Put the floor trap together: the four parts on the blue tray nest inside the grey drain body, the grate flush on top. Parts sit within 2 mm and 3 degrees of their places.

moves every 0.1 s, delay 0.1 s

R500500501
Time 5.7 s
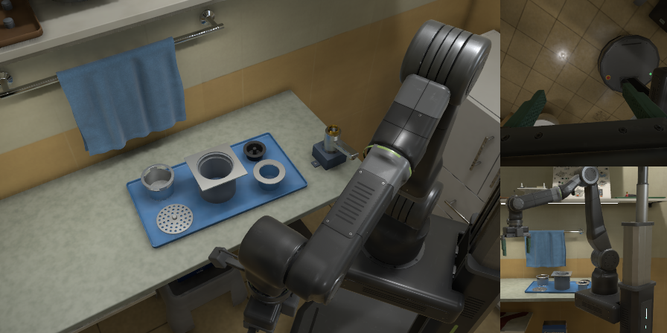C549 R507697334500600500536500593110e570604392

R499500505
R496502511
R490504521500501500500
R484507530500502500500
R480509539500504500500
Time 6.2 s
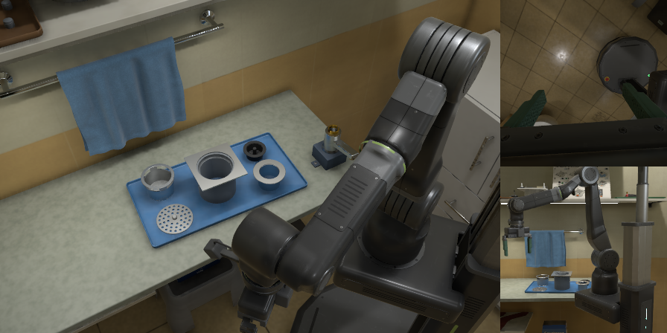C549 R502699342500600500538500593110e570604394

R478510544500506500500
R477511546500507500500
R476511547500509501500
R477511548500510501500
R477511547500511500500
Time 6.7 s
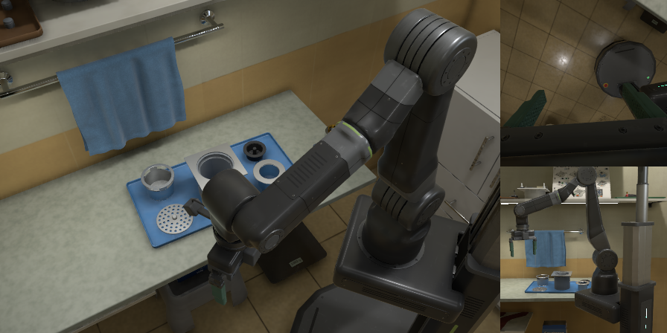C549 R491705364500600499549500587110e567604398

R476512547501512500500
R476512547501513501500
R476511547501514501500
R477511548501514500500
R476511547501513500500
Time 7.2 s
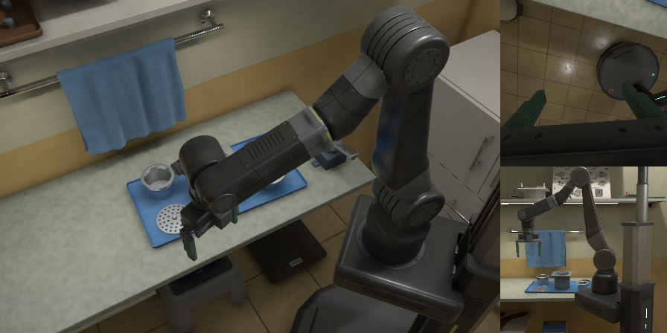C549 R478711389500600500568500573110e558605401

R476511547500513501500
R476511547500512501500
R476511547501512500500
R477511546501511500500
R477511546500509501500
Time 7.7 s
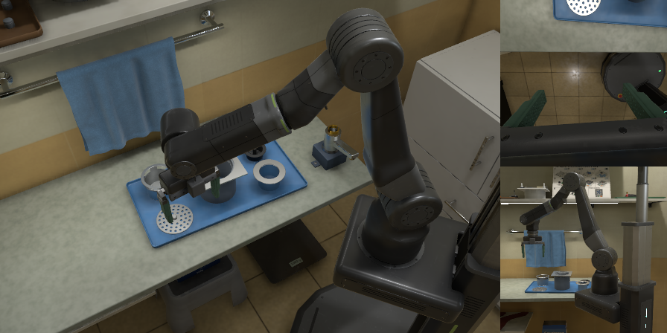C549 R465718414500600500583500555110e545609407

R477511546500507501500
R477511545501506500500
R480509539501504500500
R485507532
R491504521500501501500
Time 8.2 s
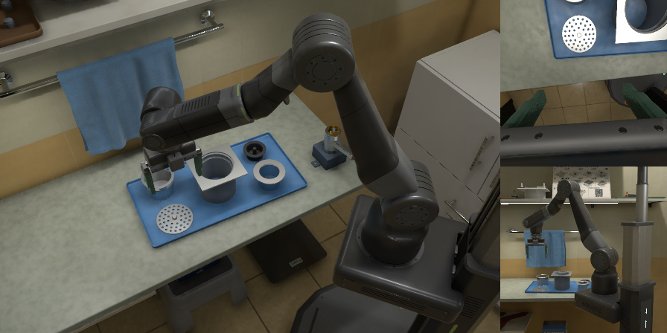C549 R453724437500600500589500546110e531616416

R496502511
R499500504
R500499501
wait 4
R502499500
hold
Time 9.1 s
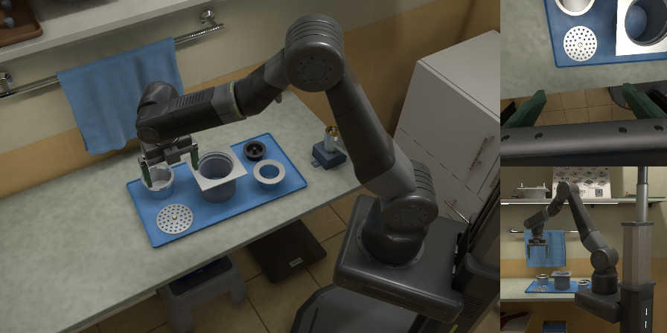C549 R451725442500600500589500545110e527618418

hold
R501499501500500500460
R498503505500501500460
R495508511501501500460
R489515521
R485521530500500500460
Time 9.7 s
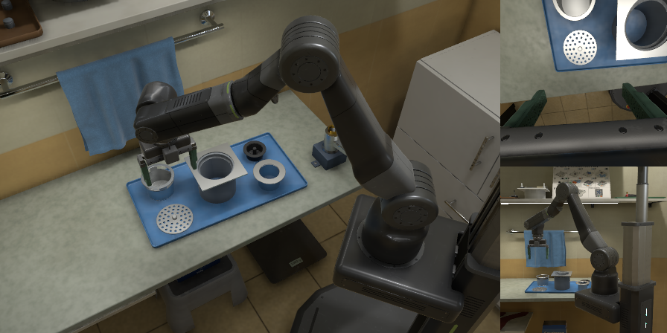C549 R449727445500600500589500545098e526620419

R482527536500500500460
R480530538500500500477
R480532539
R480533538
R481534536
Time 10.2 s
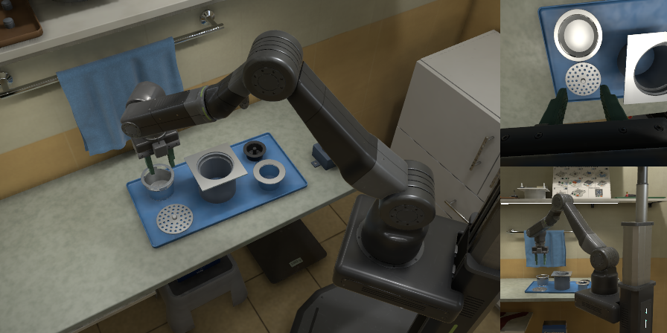C549 R437745467501600500589499545046e508637432

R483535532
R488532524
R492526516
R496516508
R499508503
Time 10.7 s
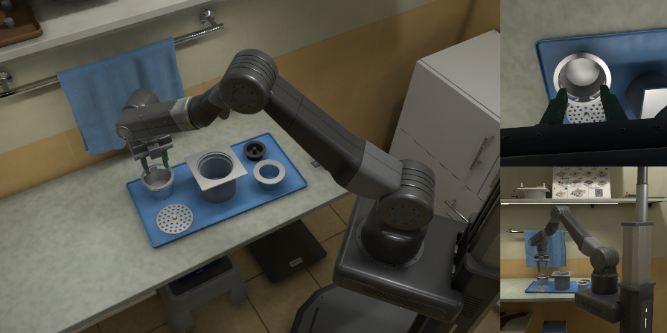C549 R431760478501600500589499545046e500650440

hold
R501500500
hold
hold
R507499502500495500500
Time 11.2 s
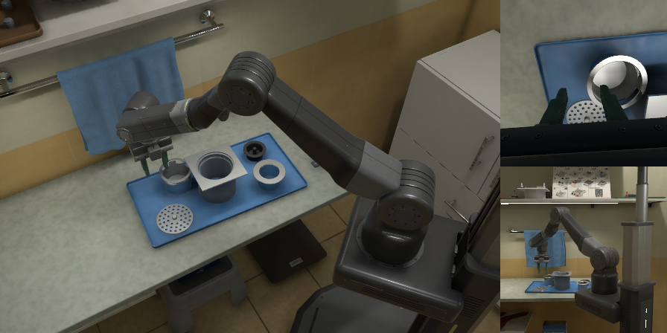C549 R431761479500600500589500545046e499652440

R512499505500490501500
R514498506500487501500
R513499505500484500500
R511500504500483500500
R510500504500483500500
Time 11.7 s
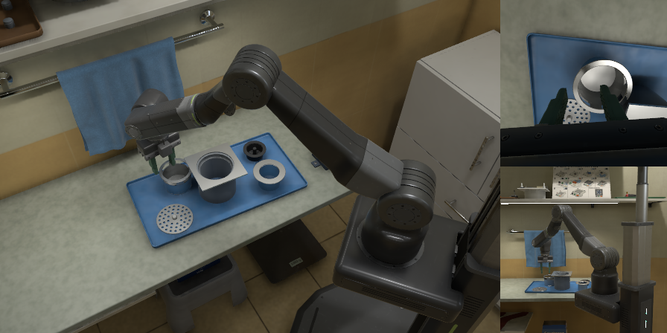C549 R437761481500600500577500563046e501649442

R511502504500483500500
R511506504500483500500
R509514503500487500500
R506521501500491500500
R503521500
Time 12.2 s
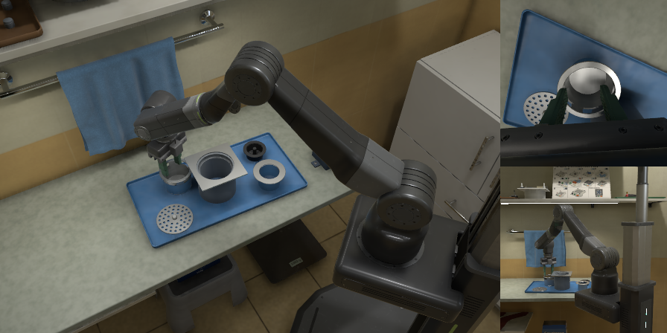C549 R441766483500600500557500582046e502648444

R502516500500499500519
R503517500
R503517500
hold
hold
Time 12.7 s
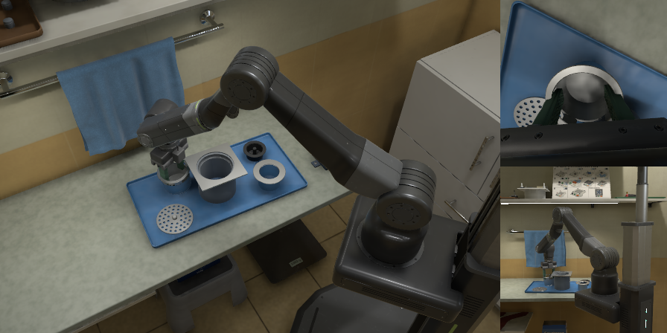C549 R441772483499600499555501584058e500652445

R501499500
hold
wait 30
R497496498
R493493496
R489490494
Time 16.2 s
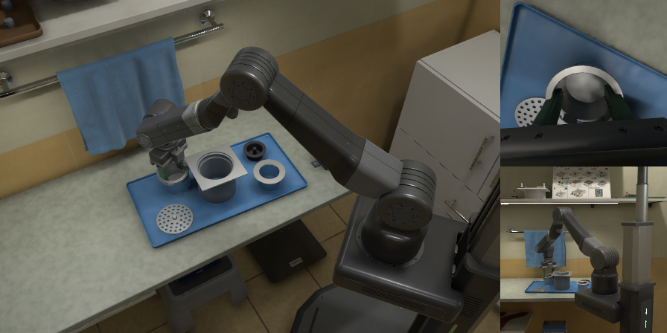C549 R440771483500600500555500584058e500652444

R489486494
R492476495
R497466498
R501458499
R503453499
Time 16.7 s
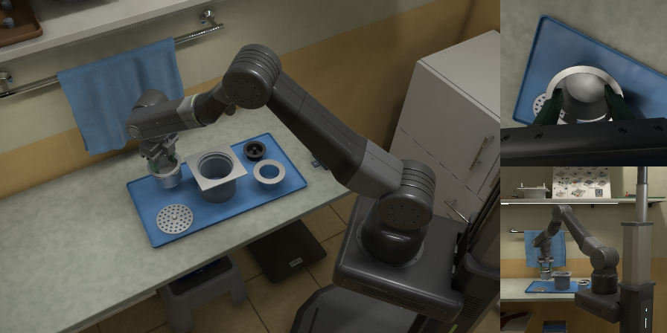C549 R436757481500600500555500584058e503646441

R509453499
R516458500
R526468500
R533479499
R541489498
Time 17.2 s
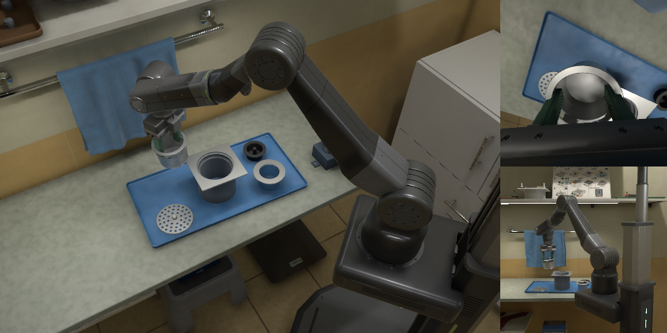C549 R447737480499600500555501584058e515632439

R546496498
R549502498
R547506498
R537508498
R526510499
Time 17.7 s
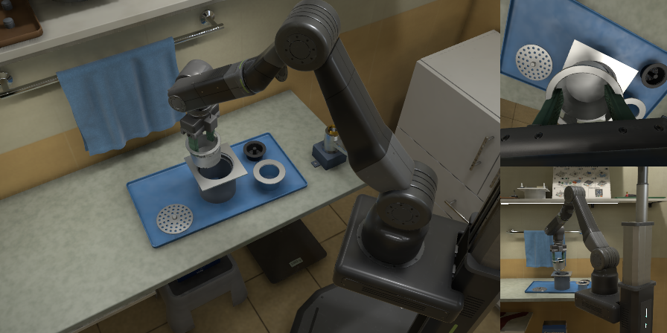C549 R470739479499600500555501584058e528621438

R515508500
R507504499
R502501499
hold
hold
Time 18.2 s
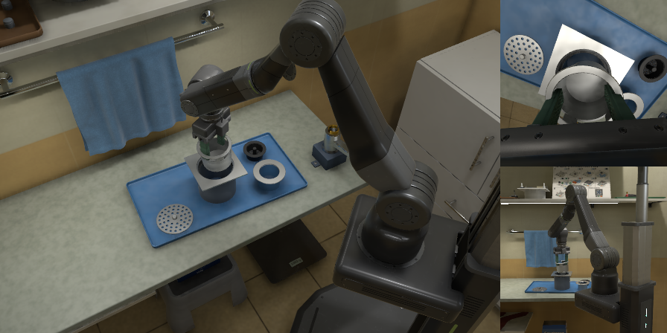C549 R474742479500600500555500584058e529621438

hold
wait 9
R501506500
R501515500
R501524500
R501528499
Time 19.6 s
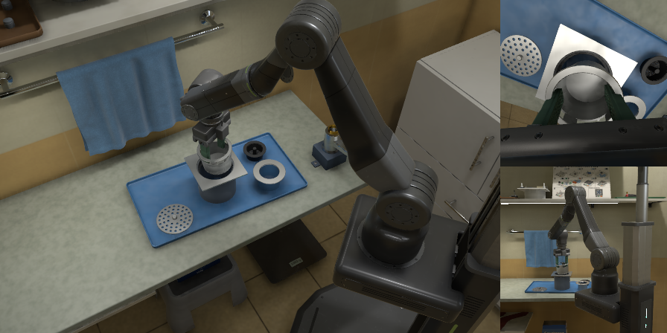C549 R474746480500600500555500584058e527622439

R501531499
R502532499500500500500
R501531501
R502518500
R502512499
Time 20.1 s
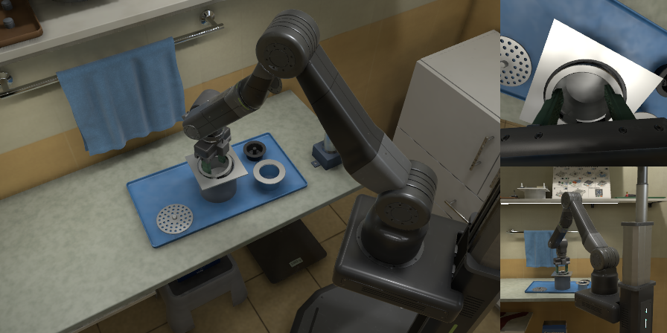C549 R473763480500600500555500584058e518631443

R502510499500500500490
hold
hold
hold
hold
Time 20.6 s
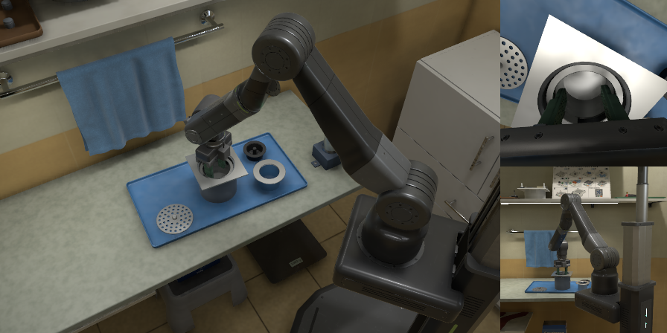C549 R474765480500600500555500584048e516632444

hold
R501492500
R501485500
R501476499
R503471500500501500478
R511472501500502500500
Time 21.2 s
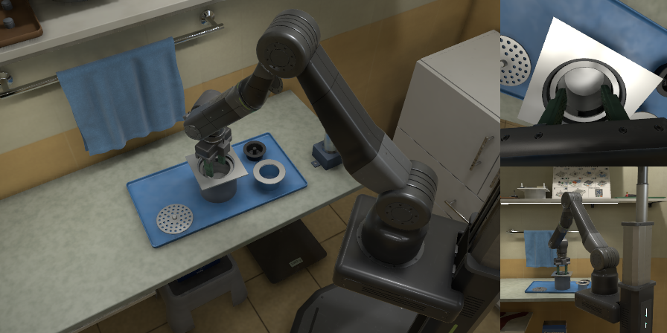C549 R474760480500600500555500584048e520629442

R522477503500505500500
R532485504500509500500
R539492505500513499500
R540498506500515499500
R540502506500516500500
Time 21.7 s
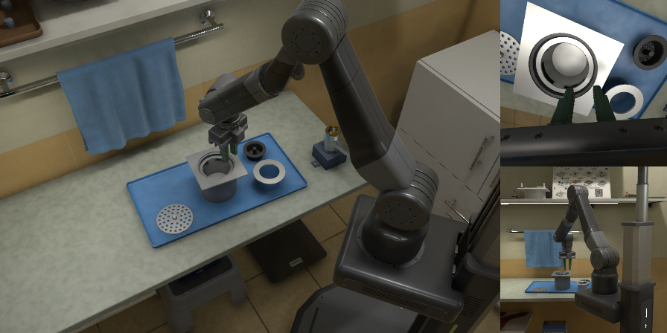C549 R486749481500600500565500576026e531620441

R539507505500517500500
R538511505500517500500
R534517505500515500500
R529523504500512500500
R520525502500508499500
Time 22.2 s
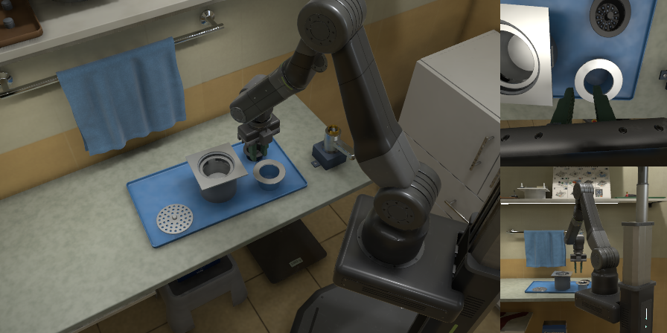C549 R506754485499600500585501553026e538618445

R512522501500505499500
R506514500
R503507499501501500500
R501502499
hold
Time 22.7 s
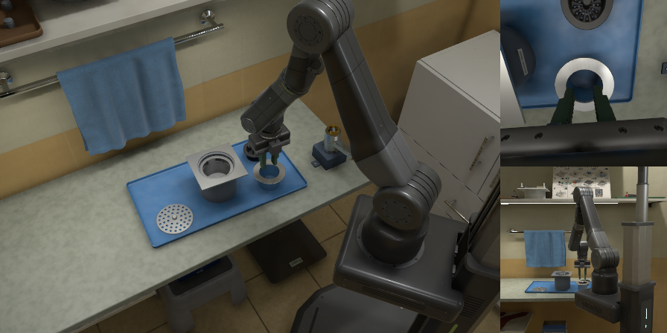C549 R512764485500600500589500545026e534622451

hold
R502505499
R504512498
R503519499
R502521499
